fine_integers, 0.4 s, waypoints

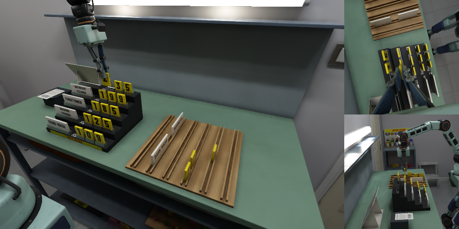R 539 142 261, -1 -18 -98, -100 -1 1, 7. Base. Camera -7 -391 505, 78 32 -53, 39 -92 1
53890,14222,26074,21376,-21053,1837,665,0,0,0

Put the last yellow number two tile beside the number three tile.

59101,18001,23695,21163,-21415,1816,0,-5,-16,0
